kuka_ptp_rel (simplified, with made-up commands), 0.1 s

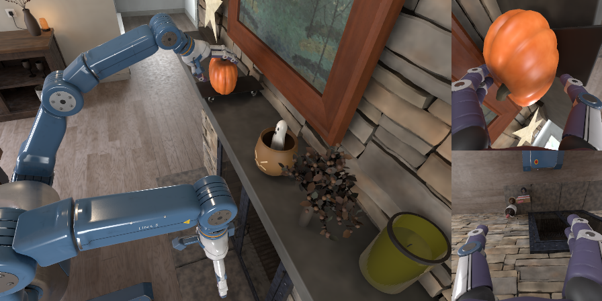R joints 162 0 80 0 -81 -90, 547 -225 1335, 0 0 -100, 0 100 0, 126, tips 0 -75 146, 12 74 147, -12 74 147. L joints 153 3 42 -15 -62 -16, 733 302 1542, 72 22 -65, -69 34 -64, 113, tips 0 65 146, 12 -65 147, -12 -65 147. Torso joints 833. Camera 459 -492 1963, 27 67 -69, 94 -34 4

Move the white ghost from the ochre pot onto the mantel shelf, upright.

R: PTP_REL {A1 0.05, A2 0.02, A3 0.06, A4 -0.01, A5 0.02, A6 0.00}
L: PTP_REL {A1 0.23, A2 -0.06, A3 0.05, A4 0.03, A5 -0.18, A6 0.00}
L: GRIP(112.5)
